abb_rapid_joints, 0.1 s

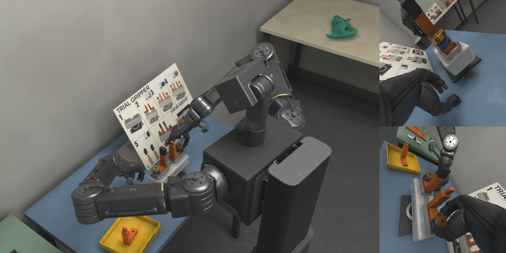R joints 111 40 -127 124 64 -31 43, 436 -59 902, -1 -1 -100, 57 82 -1, 19, tips 12 24 104, 19 55 104, 5 56 105, -8 34 54, -18 33 49. L joints 82 51 -107 99 108 -37 -46, 480 139 813, 0 0 -100, -17 98 0, 27, tips 12 -20 104, 20 -59 106, 5 -59 105, -8 -34 55, -18 -33 50. Torso joints 685. Base. Camera -456 753 2035, 55 -53 -65, -70 -71 -1
T_ROB_R: MoveAbsJ [111.0,40.0,-127.5,123.8,63.9,-30.6,42.9], vmax, fine, tool0;
T_ROB_R: g_MoveTo 18.8;
T_ROB_R: Set_thumb [11.7,24.3,103.7];
T_ROB_R: Set_index [19.5,55.5,104.5];
T_ROB_R: Set_middle [5.0,56.0,104.6];
T_ROB_R: Set_ring [-8.5,33.6,53.9];
T_ROB_R: Set_little [-17.6,32.8,48.6];
T_ROB_L: MoveAbsJ [81.6,50.5,-107.0,99.5,107.9,-37.3,-46.1], vmax, fine, tool0;
T_ROB_L: g_MoveTo 26.6;
T_ROB_L: Set_thumb [12.1,-19.8,104.5];
T_ROB_L: Set_index [20.4,-58.8,105.7];
T_ROB_L: Set_middle [5.2,-59.2,105.3];
T_ROB_L: Set_ring [-8.3,-33.9,55.3];
T_ROB_L: Set_little [-18.0,-32.9,50.4];
Set_torso [685.2];
Set_base [0.0,0.0,0.0];

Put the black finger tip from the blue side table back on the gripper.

T_ROB_R: MoveAbsJ [101.9,38.3,-116.6,129.9,45.3,-59.9,84.2], vmax, fine, tool0;
T_ROB_R: g_MoveTo 2.5;
T_ROB_R: Set_thumb [17.2,57.8,87.2];
T_ROB_R: Set_index [17.8,39.8,99.0];
T_ROB_R: Set_middle [3.9,39.6,97.1];
T_ROB_R: Set_ring [-8.5,33.6,52.7];
T_ROB_R: Set_little [-17.3,32.8,47.4];
T_ROB_L: MoveAbsJ [81.6,50.5,-107.0,99.4,108.0,-37.3,-46.2], vmax, fine, tool0;
T_ROB_L: g_MoveTo 26.7;
T_ROB_L: Set_thumb [12.2,-19.7,104.5];
T_ROB_L: Set_index [20.4,-58.7,105.8];
T_ROB_L: Set_middle [5.2,-59.3,105.3];
T_ROB_L: Set_ring [-8.3,-33.9,55.1];
T_ROB_L: Set_little [-17.8,-32.9,50.5];
